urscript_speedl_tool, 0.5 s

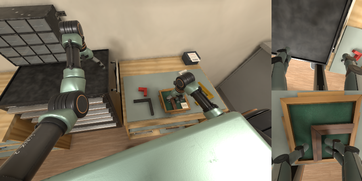R 268 678 357, 4 100 1, 99 -4 14, 40, tips 0 -29 146, 12 28 146, -12 29 147. L -268 474 457, 0 100 0, 95 0 31, 126, tips 0 75 145, 12 -74 147, -12 -74 147. Base. Camera 1556, 0 84 55, 100 0 0

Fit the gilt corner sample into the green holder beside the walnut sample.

speedl(in_tool([0.000, 0.002, -0.025, 0.00, 0.00, 0.00]), a=5) # right
rq_move(175) # right
set_thumb([0.000, 0.000, 0.000]) # right
set_index([0.000, 0.000, 0.000]) # right
set_middle([0.000, 0.000, 0.000]) # right
speedl(in_tool([0.000, 0.000, 0.000, 0.00, 0.00, 0.00]), a=5) # left
rq_move(0) # left
set_thumb([0.000, 0.000, 0.000]) # left
set_index([0.000, 0.000, 0.000]) # left
set_middle([0.000, 0.000, 0.000]) # left
set_base([0.000, 0.000, 0.000])
